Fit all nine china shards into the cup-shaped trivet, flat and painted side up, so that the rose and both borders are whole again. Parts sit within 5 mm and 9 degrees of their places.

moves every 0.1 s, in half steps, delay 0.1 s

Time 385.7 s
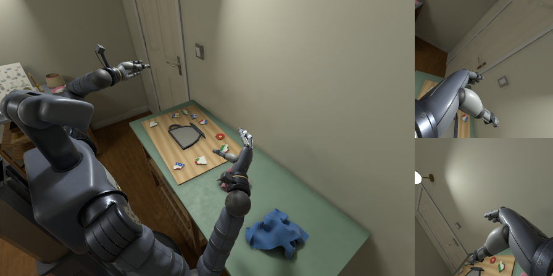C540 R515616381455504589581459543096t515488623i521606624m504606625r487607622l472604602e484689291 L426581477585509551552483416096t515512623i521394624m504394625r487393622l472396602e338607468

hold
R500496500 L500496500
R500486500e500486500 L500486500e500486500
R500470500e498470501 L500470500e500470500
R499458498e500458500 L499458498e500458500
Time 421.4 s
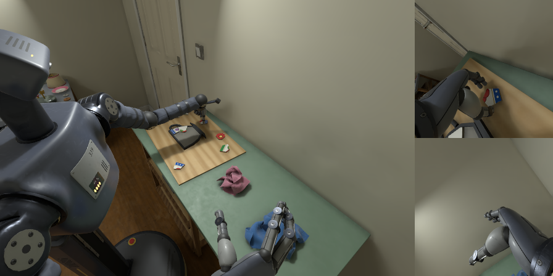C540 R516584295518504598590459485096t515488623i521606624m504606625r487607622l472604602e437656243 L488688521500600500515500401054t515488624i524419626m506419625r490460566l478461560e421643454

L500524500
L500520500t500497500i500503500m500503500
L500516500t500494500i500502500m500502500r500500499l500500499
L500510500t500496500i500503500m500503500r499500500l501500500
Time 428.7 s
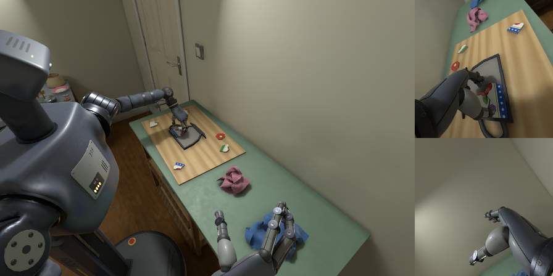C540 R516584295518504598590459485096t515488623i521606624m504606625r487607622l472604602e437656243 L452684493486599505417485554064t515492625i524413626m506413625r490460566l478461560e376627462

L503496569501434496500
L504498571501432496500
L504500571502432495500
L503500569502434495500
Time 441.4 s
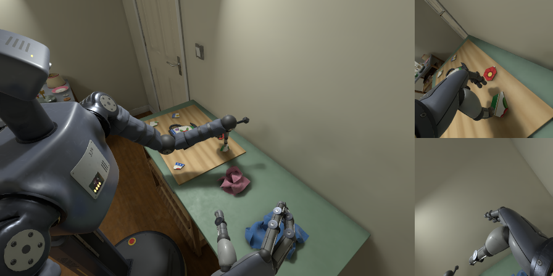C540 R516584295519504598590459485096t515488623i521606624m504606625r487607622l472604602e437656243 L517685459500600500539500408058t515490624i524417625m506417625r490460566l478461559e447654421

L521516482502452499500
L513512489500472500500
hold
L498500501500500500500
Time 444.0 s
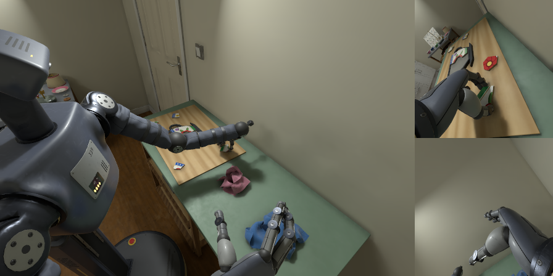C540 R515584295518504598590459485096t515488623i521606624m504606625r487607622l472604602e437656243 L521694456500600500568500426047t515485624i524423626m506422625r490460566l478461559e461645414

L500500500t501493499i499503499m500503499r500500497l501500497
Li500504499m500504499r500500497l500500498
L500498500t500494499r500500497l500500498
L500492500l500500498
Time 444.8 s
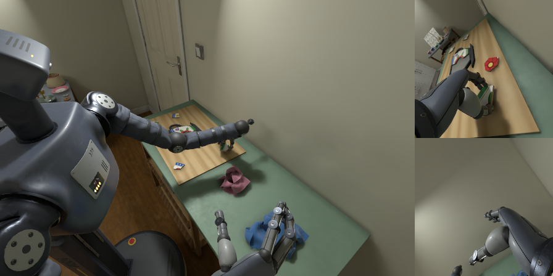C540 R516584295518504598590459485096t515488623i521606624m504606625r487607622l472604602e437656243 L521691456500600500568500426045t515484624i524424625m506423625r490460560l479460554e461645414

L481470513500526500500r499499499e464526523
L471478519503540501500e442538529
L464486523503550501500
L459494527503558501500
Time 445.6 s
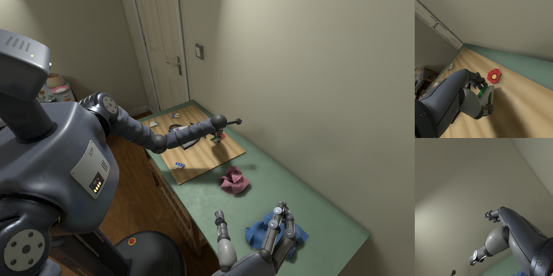C540 R516584295518504598590459485096t515488623i521606624m504606625r487607622l472604602e437656243 L509684464500600502517502402045t515484624i524424625m506423625r490459559l478459553e434658427

L453500529502562499500e393496557
L455500529502560499500e394486554
L456500530502560499500
L454498531502562499500
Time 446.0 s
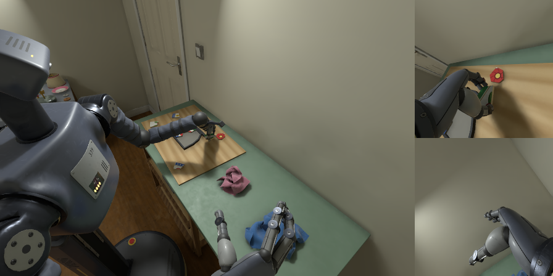C540 R516584295518504598590459485096t515488623i521606624m504606625r487607622l472604602e437656243 L499684471501600503466504406045t515484624i524424625m506423625r490459559l478459553e411658439

L454498531501562497500
L454500531501562497500
L456504530501562497500
L455508529501562497500
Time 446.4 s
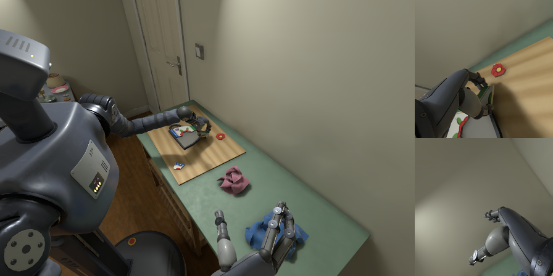C540 R516584295518504598590459485096t515488623i521606624m504606625r487607622l472604602e437656243 L489684478504600504427505432045t515484624i524424625m506423625r490459559l478459553e390649449

L455510529501560497500
L461510527499554498500
L467510522499546498500
L480508516499530498500
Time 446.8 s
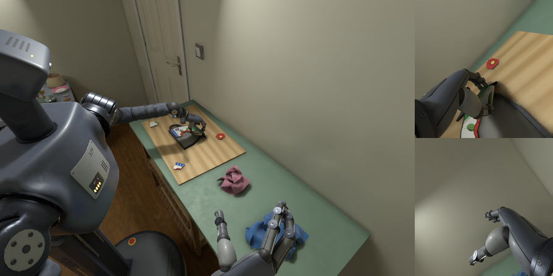C540 R515584295518504598590459485096t515488623i521606624m504606625r487607622l472604602e437656243 L480686484506600502405507469045t515484624i524424625m506423625r490459559l478459553e376635457

L488506508499518498500
hold
hold
hold
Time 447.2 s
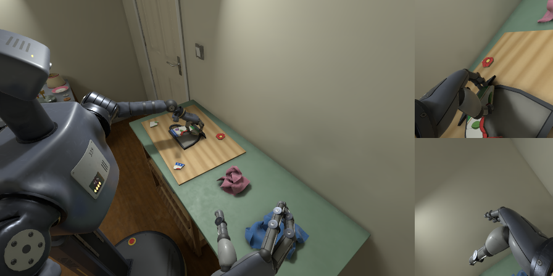C540 R516584295518504598590459485096t515488623i521606624m504606625r487607622l472604602e437656243 L477687486508600501401508485045t515484624i524424625m506423625r490459559l478459553e374630459

hold
L499502498500502500500
L501506497500504500500
L501510497
L500510500
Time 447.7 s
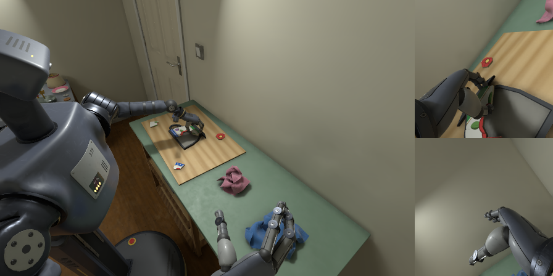C540 R516584295518504598590459485096t515488623i521606624m504606625r487607622l472604602e437656243 L477688486508600501401508486045t515484624i524424625m506423625r490459559l478459553e374630460

L498510501
L500510500
L500508500
L499504503
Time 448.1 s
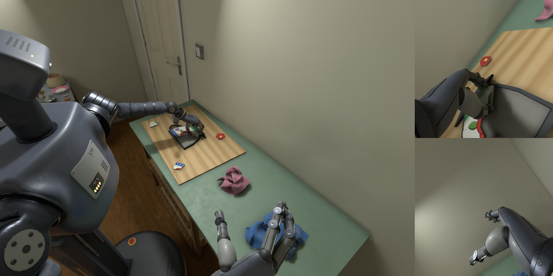C540 R516584295518504598590459485096t515488623i521606624m504606625r487607622l472604602e437656243 L477690486508600501401508487045t515484624i524424625m506423625r490459559l478459553e375631459

hold
Lt500495500i500502500m500503500
Lt500498500i500501500m500501500
Lt500501500i500499500m500499500
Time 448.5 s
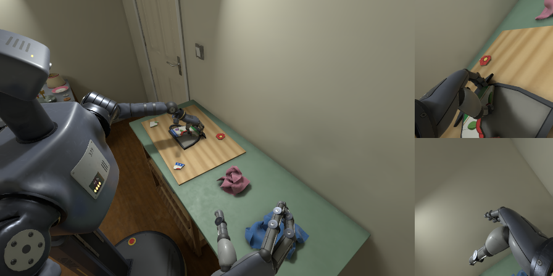C540 R516584295518504598590459485096t515488623i521606624m504606625r487607622l472604602e437656243 L477691486508600501401508487045t515484624i524424625m506423625r490459559l478459553e375631459

Lt500502500i500498500m500498500
Lt500502500i500497500m500497500
Li500498500m500498500
L500498500r500500502l500500502
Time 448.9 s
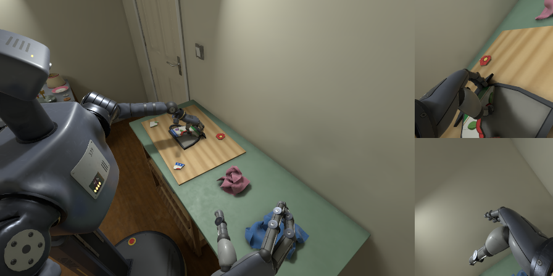C540 R516584295518504598590459485096t515488623i521606624m504606625r487607622l472604602e437656243 L477691486508600501401508487049t515486624i524422625m506421625r490459559l478459553e375631459

L501492502499502504500r500501505l500501504
L503484501500500506500
L503476501499500509500r500500504l501501503
L502474499498500511500r500500502l501501502
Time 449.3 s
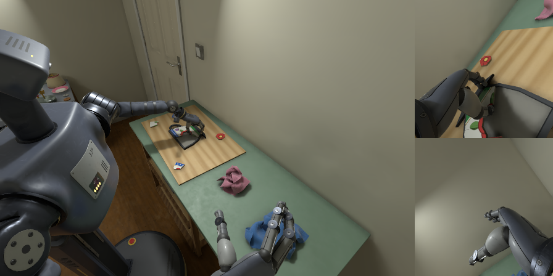C540 R516584295518504598590459485096t515488623i521606624m504606625r487607622l472604602e437656243 L477690486506600501401506487051t515486624i524421625m506420625r490460563l478460556e376629460

L502482499r500500502l501500502
Li499499500
Ll500500501
hold
hold
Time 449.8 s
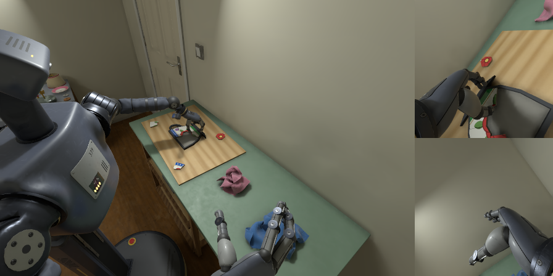C540 R516584295518504598590459485096t515488623i521606624m504606625r487607622l472604602e437656243 L477686486500600500401500487051t515486624i523420625m506420625r490460566l478461560e377627463

Lt500503500i499496501m500504498
Lt500511501i497488501m499521488
Lt500519500i494481500m499533469
Lt500521498i494481498m500529460
Lt500515498i495487497m501515468
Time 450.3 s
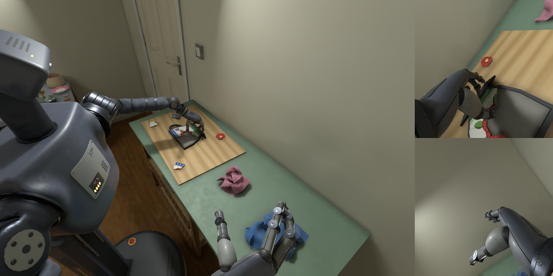C540 R516584295518504598590459485096t515488623i521606624m504606625r487607622l472604602e437656243 L477686486500600500401500487060t515501625i519403626m505449603r490460566l478461560e377627463

hold
Lm501502493
Lm500500495
Lm500499496
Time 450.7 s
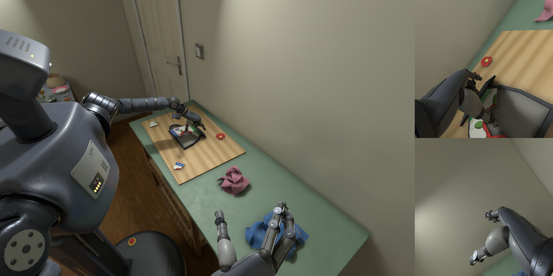C540 R516584295518504598590459485096t515488623i521606624m504606625r487607622l472604602e437656243 L477686486500600500401500487071t515512623i515394624m506458578r490460566l478461560e377627463

hold
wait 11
L500498500t500488502i500513502
L500496500t500484502i500518502
L504492499500496500500t500486501i500516501
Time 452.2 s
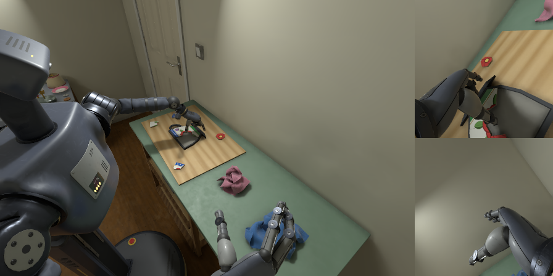C540 R516584295518504598590459485096t515488623i521606624m504606625r487607622l472604602e437656243 L477686486500600500401500487061t515506624i515402625m506457575r490460566l478461560e377627463

L510492499498488501500t500490500i500504500
L525490498498474501500t500499499i500503500
L538492495496460499500t500500499i500501500
L551494495493450498500t500491500i500512500m500500498r500500499l501500499
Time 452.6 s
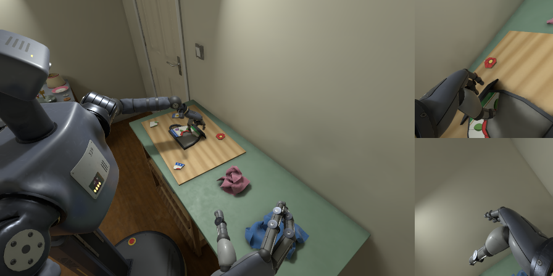C540 R515584295518504598590459485096t515488623i521606624m504606625r487607622l472604602e437656243 L481684486500600499404500473045t515495624i515413626m506457575r490460566l478461560e379627463

L555498493492442496500t500497500i500501500m500500499r501500500l501500500
L559498492494438496500t501486499i501512499m500500498r500500499l500500499
L561500491494436496500t500503500i500495500m500500501r500500501l500500501
L559502494494436494500
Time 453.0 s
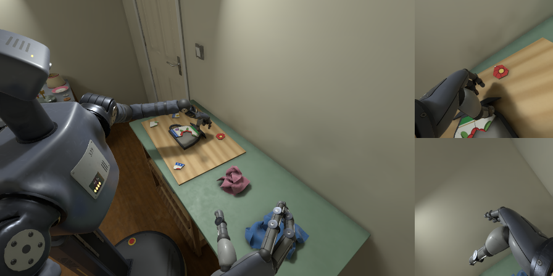C540 R516584295518504598590459485096t515488623i521606624m504606625r487607622l472604602e437656243 L493683484504600494424500436031t515485624i516422625m506457573r490460566l479461559e389635461

L559504494495438493500
L559510492497438492500
L559514492497438492500r500500499
L552516492497446492500
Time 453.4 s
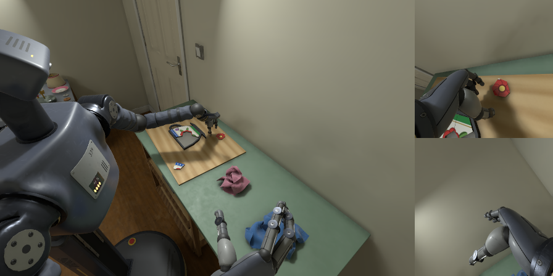C540 R516584295519504598590459485096t515488623i521606624m504606625r487607622l472604602e437656243 L506685483512599494461500408042t515492625i515414626m506457574r490460567l479461560e407646454

L544516493498454494500
L528514494501468496500
L516510497501482497500
hold
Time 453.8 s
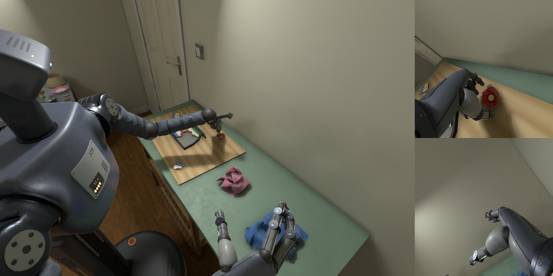C540 R516584295519504598590459485096t515488623i521606624m504606625r487607622l472604602e437656243 L514688481517598497488499401042t515493625i515414626m506457574r490460566l479461560e423652445

hold
hold
hold
L500510500
L498520501
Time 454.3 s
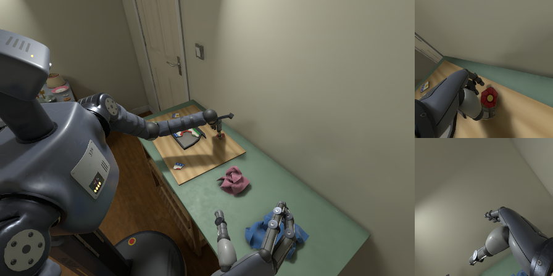C540 R516584295518504598590459485096t515488623i521606624m504606625r487607622l472604602e437656243 L515688482518598498491500400042t515493624i515414626m506457574r490460566l479461560e424652444

L498524501
L500520500t500497500i500503500e498500501
L500516500i500502500m500500499l500500499
L500510500t500496500i500504500m500500497r500500497l500500498
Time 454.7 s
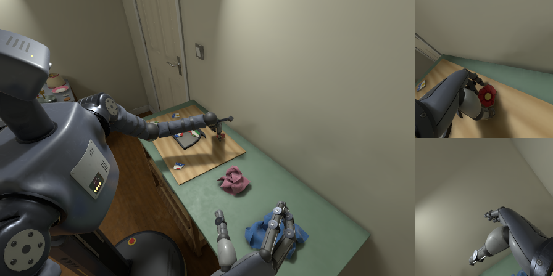C540 R516584295518504598590459485096t515488623i521606624m504606625r487607622l472604602e437656243 L514693482517598498491500400041t515492625i515415626m506457574r490460566l479461560e424652443

L500506500t500495500i500504500m500499500r500500501l501500500
Li500504500m500500501r500500501l500500501
Li500504500
Lt500497500i500505500
Lt500496500
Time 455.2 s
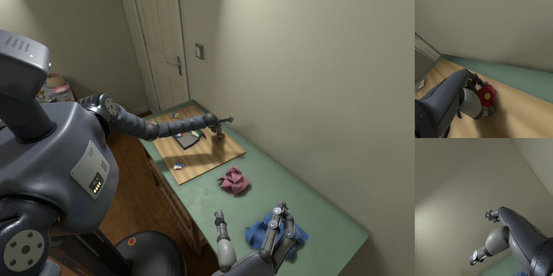C540 R516584295518504598590459485096t515488623i521606624m504606625r487607622l472604602e437656243 L515694482518598498491500400034t515487625i515420626m506456574r490460566l478461560e424652443

Lt500499500i500501500
Lt500495499i500504499m500500498r500500498l501500498
Lm500500497r500500497
Lt500495500i500506500m500500497r500500497l501500497
L500500500m500500497r500500497
Lt500495500m500500497l500500498
L500498500
L500492500m500500498r500499498l500499498
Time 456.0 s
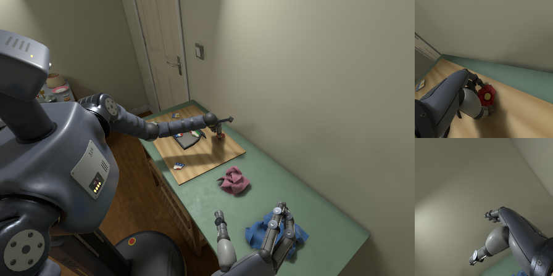C540 R516584295518504598590459485096t515488623i521606624m504606625r487607622l472604602e437656243 L515694482518598498491500400033t515487625i515421626m506456570r490460562l479461556e424652443

L500484500
L500472500
L498466501500504500500
L490464501500514500500
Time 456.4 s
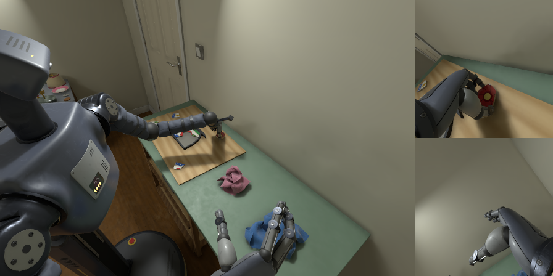C540 R516584295518504598590459485096t515488623i521606624m504606625r487607622l472604602e437656243 L514691482518598498491500400033t515487625i515421626m506456568r490459560l479460555e424652444

L480466503498526501500
L470474506498540501500
L462486507498552501500
L456494507496558501500e417464546
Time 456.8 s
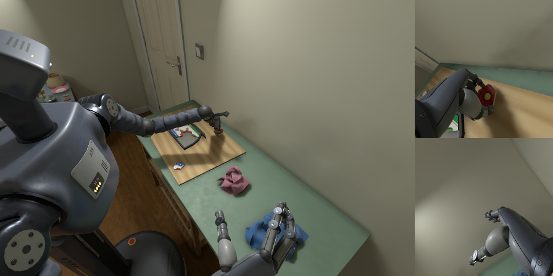C540 R516584295518504598590459485096t515488623i521606624m504606625r487607622l472604602e437656243 L511684482516599494473499404033t515487625i515421626m506456568r490459560l479460555e416649449

L455498505496562501500
L455498505496564501500
L455500505496564501500
L457498505496564501500
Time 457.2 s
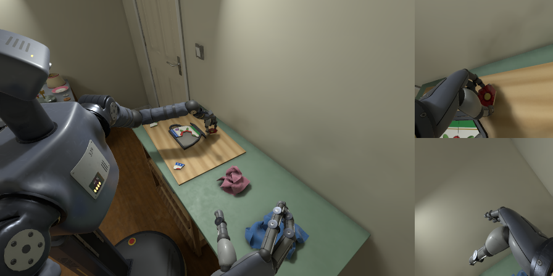C540 R516584295518504598590459485096t515488623i521606624m504606625r487607622l472604602e437656243 L501684483510598486433496426033t515487624i515421626m506456568r490459560l479460555e399641458

L457498505497564503500
L457498505497564503500
L456500503497564503500
L456500503499564503500
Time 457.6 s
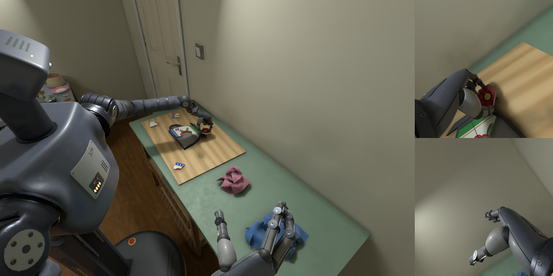C540 R516584295518504598590459485096t515488623i521606624m504606625r487607622l472604602e437656243 L492683484502598482409494459033t515487624i515421626m506456568r490459560l479460555e391630465

L456500503499564503500
L456500501499564504500
L458498500501564504500
L458500500501566504500
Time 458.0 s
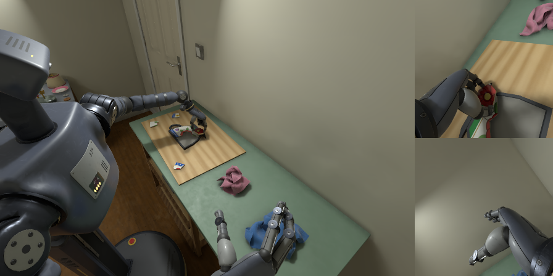C540 R516584295518504598590459485096t515488623i521606624m504606625r487607622l472604602e437656243 L481684484489598483401491511033t515487624i515421626m506456568r490459560l479460555e391627467

L456504501501566504500
L454506501501564504500
L456508501501562504500
L460512499501556502500
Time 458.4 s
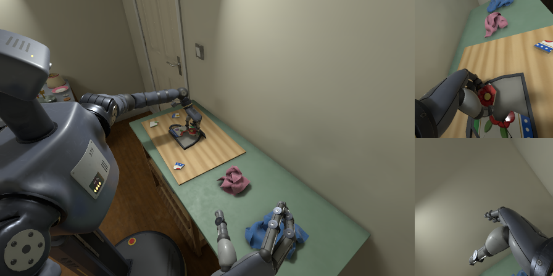C540 R516584295518504598590459485096t515488623i521606624m504606625r487607622l472604602e437656243 L471684485481598492417488555033t515487624i515421626m506456568r490459560l479460555e394624468

L466512499501546502500
L477508500503532501500
L487506500503518501500
L494504500501508502500
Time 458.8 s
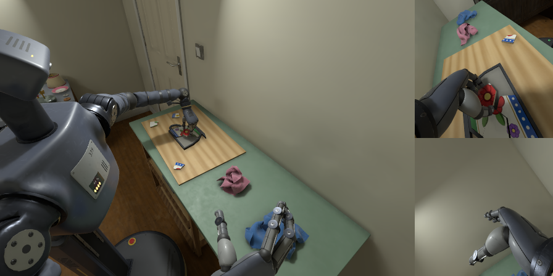C540 R516584295518504598590459485096t515488623i521606624m504606625r487607622l472604602e437656243 L465686485478598499439487578033t515487624i515421626m506456568r490459560l479460555e396623469

hold
hold
hold
L502502499
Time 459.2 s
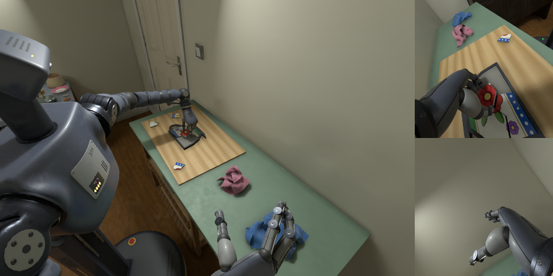C540 R516584295518504598590459485096t515488623i521606624m504606625r487607622l472604602e437656243 L463687486478597501444486582033t515487624i515421626m506456568r490459560l479460555e397623469

L504504501500502500500
L504508499
L502512499
L500512500
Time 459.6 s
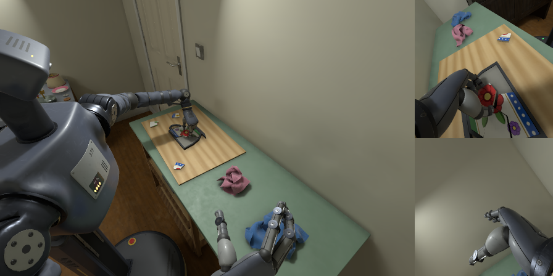C540 R516584295518504598590459485096t515488623i521606624m504606625r487607622l472604602e437656243 L464688485477597501445486582033t515487624i515421626m506456568r490459560l479460555e398623469

L498510501
L500506500
L503502501
Lt499495499i501505499
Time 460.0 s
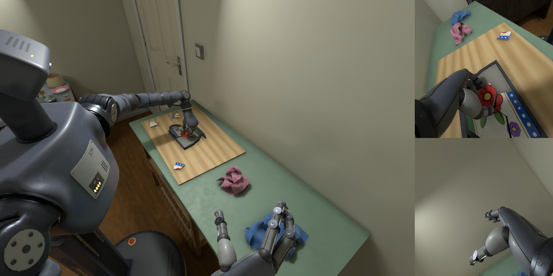C540 R516584295518504598590459485096t515488623i521606624m504606625r487607622l472604602e437656243 L464690486477597501445486582033t515487624i515421626m506456568r490459560l479460555e399624469

Lt499496500i501504500
L500500500t500499500i500501500
Lt501501500i500499500
Lt501502500i500498500
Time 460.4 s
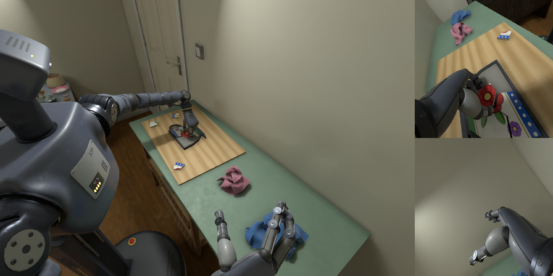C540 R516584295518504598590459485096t515488623i521606624m504606625r487607622l472604602e437656243 L464690486478597501445486582033t514487624i515421626m506456568r490459560l479460555e399624469

Lt501503500i500497500
Lt500502500i500496500m500500501r500500501l500500501
Lt500501500i500498500m500500504r500500502l500500502
L497500503m500500505r500501503
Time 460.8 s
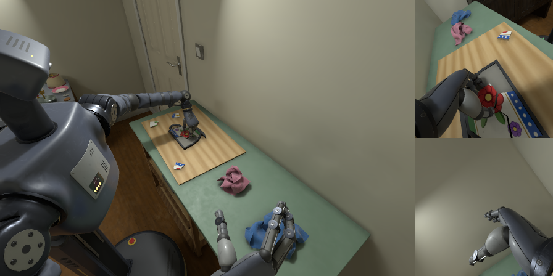C540 R516584295518504598590459485096t515488623i521606624m504606625r487607622l472604602e437656243 L464690486478597501445486582038t515490624i515417626m506456568r490459561l479460555e399624469

L496500508m500500504r500501503l500500502
L496498508m500500503r500500502l500500502
L497498503r500500502
L498496501l500500501
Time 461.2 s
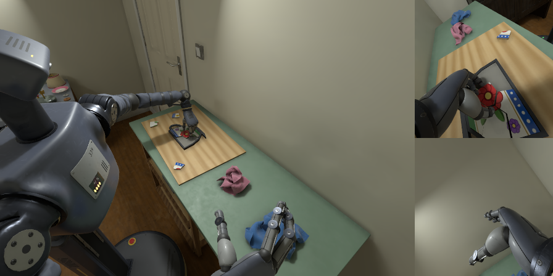C540 R516584295518504598590459485096t515488623i521606624m504606625r487607622l472604602e437656243 L464690487478597501445486582038t515490624i515417626m506457574r490460564l478460558e399624469

L499490498r500500502
L499482490499504498500l500501501
L496476476497508499500t500496500i500503500l501501501
L493476450497518499500
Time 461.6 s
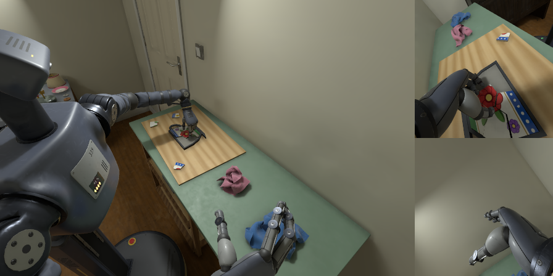C540 R516584295518504598590459485096t515488623i521606624m504606625r487607622l472604602e437656243 L464688486478598501445487583038t515490624i515417626m506457574r490460566l478460559e398623469

L492478422497528497500i500503500
L488484398494538496500t500496500i500504500m500500499r500500499
L487490384492544496500t500499500i500501500m500500501r499500500e482502496
L487498378493546498500m500500501
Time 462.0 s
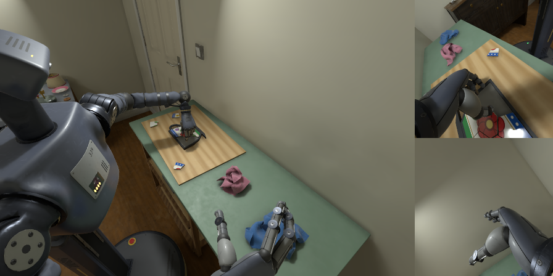C540 R516584295518504598590459485096t515488623i521606624m504606625r487607622l472604602e437656243 L461684468481598503466490594031t515485624i515421626m506456574r490460566l479461559e392623469

L487504378491544499500t500501500
L487510378491544499500
L487514379491544499500
L487516392491540499500
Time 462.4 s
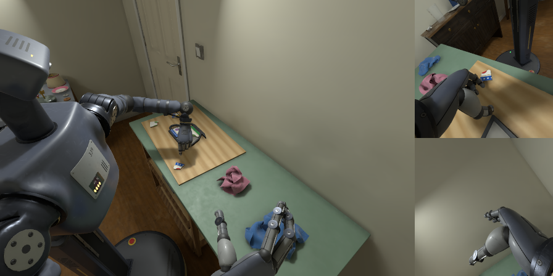C540 R516584295518504598590459485096t515488623i521606624m504606625r487607622l472604602e437656243 L459685441483599504499495600032t515486624i515421626m506457575r490460566l479461559e393625468

L490516410491534499500
L495514438494524500500
L499510466497512499500
L499504485497504499500
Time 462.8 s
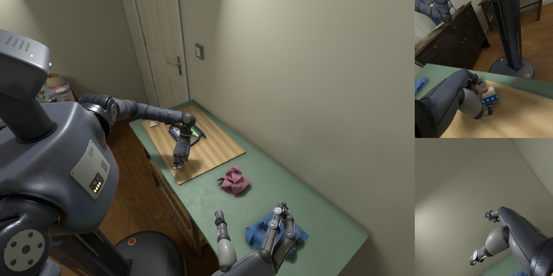C540 R516584295518504598590459485096t515488623i521606624m504606625r487607622l472604602e437656243 L457688425485599504522500598032t515486624i515421626m506457575r490460566l479461559e398631465

L499502496
hold
hold
L498510501501500502500
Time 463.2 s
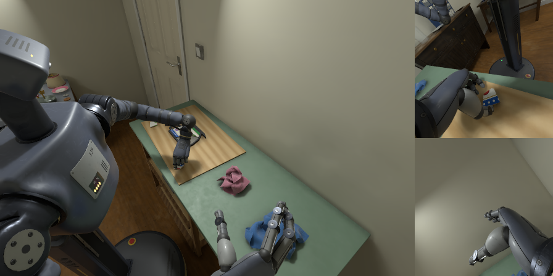C540 R516584295518504598590459485096t515488623i521606624m504606625r487607622l472604602e437656243 L457688423485599503522500597032t515486624i515421626m506457575r490460566l479461559e398632464

L498520501
L500524500
L501520502t500497500i500503500
L500516500t500495499i500505499m500500498r500500499
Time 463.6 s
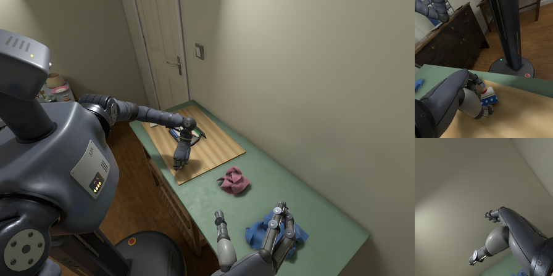C540 R516584295518504598590459485096t515488623i521606624m504606625r487607622l472604602e437656243 L457692424484599503522500597032t515486624i515421626m506457575r490460566l479461559e399634463

L500510500t500497500i500504500m500500499r501500500
L500506500t500496500i500506500
Lt500497500m500500501
Lt500496500i500506500
Lt499500500i500502499
